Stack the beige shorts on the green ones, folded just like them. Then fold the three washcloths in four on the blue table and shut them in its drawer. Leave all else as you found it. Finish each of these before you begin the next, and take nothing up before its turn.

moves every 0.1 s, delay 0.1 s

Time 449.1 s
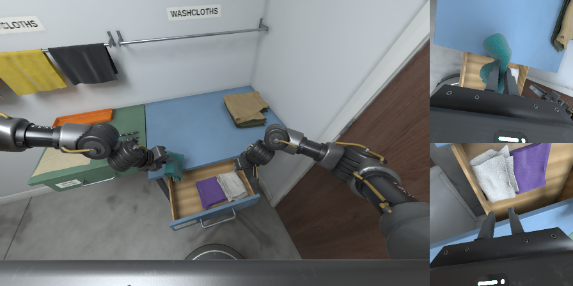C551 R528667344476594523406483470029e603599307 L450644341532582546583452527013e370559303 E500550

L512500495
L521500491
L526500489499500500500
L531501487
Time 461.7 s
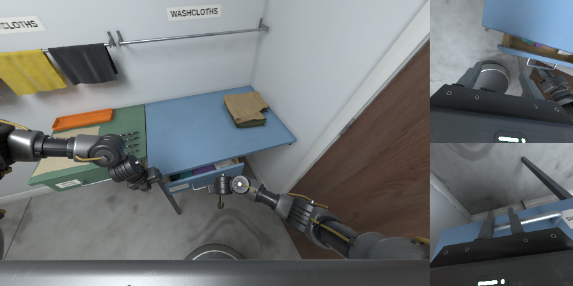C551 R499705338482591536405493469029e573635280 L436665321515597517593481530081e371568303 E500550

R494499518
R495499516e492493512
R496499514
R496499512
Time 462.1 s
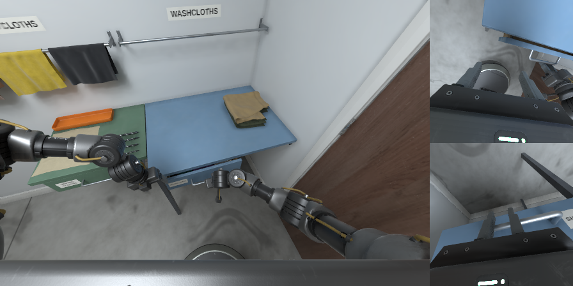C551 R497705344482591536405493470029e568633285 L436665322515597517593481530081e371568303 E500550

R497499510 L500500500
R497499508
R498499506
R498499505
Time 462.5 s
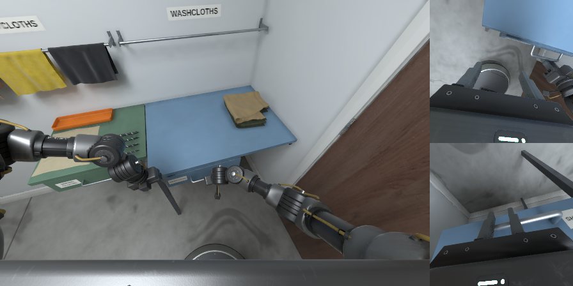C551 R495705348482591536405493470029e566631287 L436665322515597517593481530081e371568303 E500550

R499499504
R499499503
hold
hold
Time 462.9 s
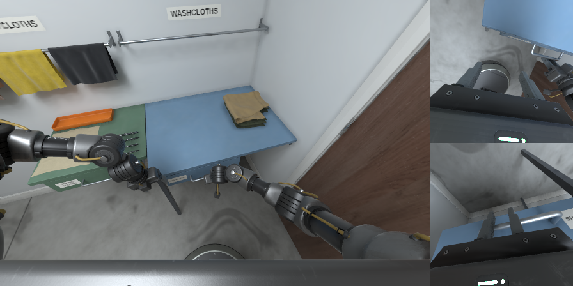C551 R495705349482591536405493470029e564630288 L436665321515597517593481530081e371568302 E500550

hold
R499499502
R499499503
R499499504
R499500504
hold
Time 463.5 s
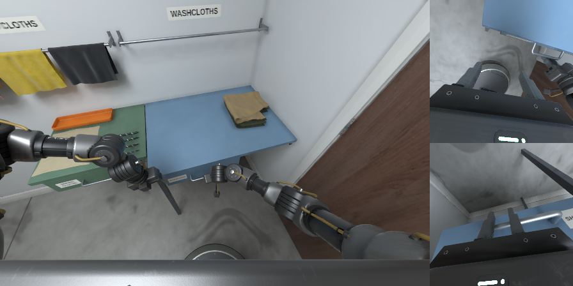C551 R495705350482591536405493469029e564630289 L436665321515597517593481530081e371568303 E500550

hold
hold
R502498496501500500504
R506496488501501500512
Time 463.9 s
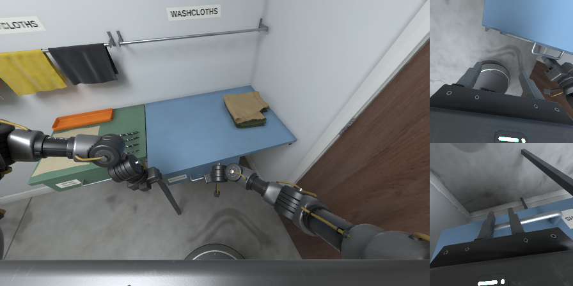C551 R495705350482591536405493469029e564630289 L436665322515597517593481530081e371568303 E500550

R511493477
R517490470500500501510
R521485471
R525480476499500502508
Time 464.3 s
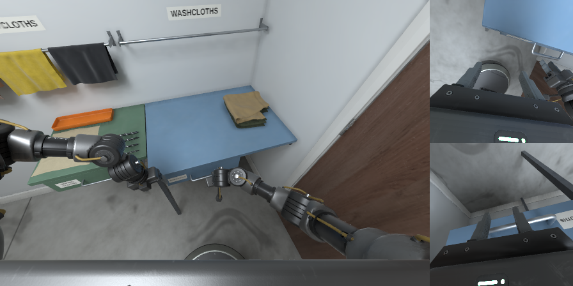C551 R498702343482591537405493470050e571633284 L436665321515597517593481530081e371568302 E500550

R526477481499500503500e529505482
R528475485499500503509
R528475487499500503500
R529474487498500503508
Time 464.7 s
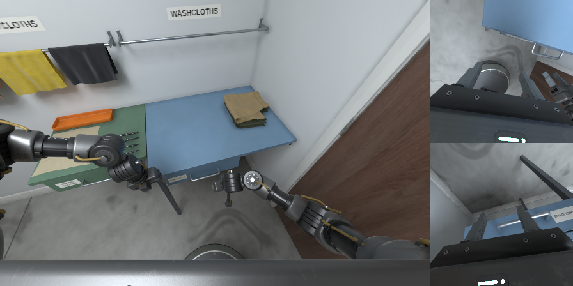C551 R507694335478590537405490469067e582636277 L436665321515597517593481530081e371568302 E500550

R528474488498500504500
R527475489498500503505
R523480491498500502500e513498499
R518484493499500502500e514493506
